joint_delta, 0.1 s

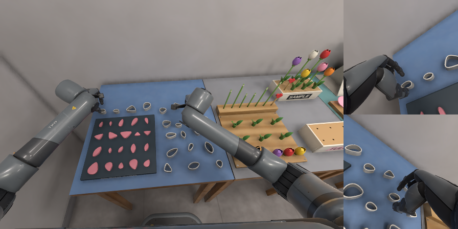R joints 24 29 -45 105 8 -78 58, 578 -97 50, 0 0 -100, 100 -6 0, 21, tips 17 18 123, 25 67 124, 6 44 74, -13 40 65. L joints 18 47 -25 96 26 -63 43, 629 339 54, 1 -1 -100, -98 -18 -1, 22, tips 17 -18 123, 25 -68 125, 6 -44 74, -13 -41 67. Torso joints 670. Base. Head -2 52. Camera 125 -2 618, 61 -2 -79, -3 -100 0

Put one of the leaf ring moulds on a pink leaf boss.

R493498498491496516503496t500505500i500498500m500500500r500500500 L500500500500500500500496t500495500i500502500m500500500r500501499 E499500
